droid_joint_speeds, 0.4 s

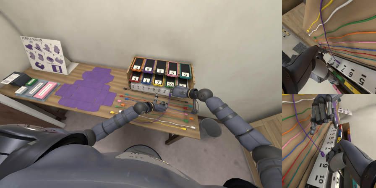R joints 35 41 -51 94 73 -41 -72, 573 -130 85, 55 7 -83, -1 100 8, 0, tips 25 48 82, 17 51 125, 6 44 79, -10 40 72, -24 38 66. L joints 9 16 -45 106 23 -40 -116, 495 -47 83, 94 -27 -21, 34 77 53, 72, tips 15 12 123, 15 -105 124, 6 -44 75, -10 -40 66, -21 -38 60. Torso joints 766. Base. Head 14 55. Camera 120 17 666, 56 14 -82, 24 -97 0

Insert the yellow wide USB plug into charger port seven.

[-0.02, 0.04, -0.01, 0.07, -0.08, 0.02, -0.01, 1.00, -0.003, -0.004, -0.002, 0.000, -0.003, 0.000, -0.001, -0.001, -0.009, 0.000, -0.001, -0.009, 0.002, 0.003, -0.011, -0.10, -0.04, 0.07, 0.07, -0.13, -0.05, 0.09, 0.44, 0.000, -0.029, 0.003, 0.000, 0.031, 0.003, 0.000, 0.000, 0.000, 0.000, 0.000, 0.000, 0.000, 0.000, 0.000, 0.000, 0.000, 0.000, 0.000, 0.00, 0.00]
